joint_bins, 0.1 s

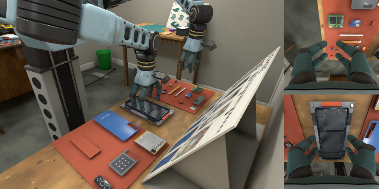R joints 90 16 -111 104 -96 70 10, 376 -2 45, 0 0 -100, -20 -98 0, 77, tips 19 -47 131, 19 47 132, -19 46 132, -19 -46 132. L joints 108 51 -124 101 -80 73 -58, 459 257 99, -9 2 -100, -21 -98 0, 21, tips 19 18 131, 19 -18 131, -19 -18 131, -19 18 131. Torso joints 678. Base. Camera 625 -497 405, -41 76 -51, 88 47 -2

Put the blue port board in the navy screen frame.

128 128 128 128 128 128 128 186 128 128 128 128 128 128 128 128 128 128 128 128 128 128 128 128 128 128 128 47 128 128 128 128 128 128 128 128 128 128 128 128 128 128 128 128
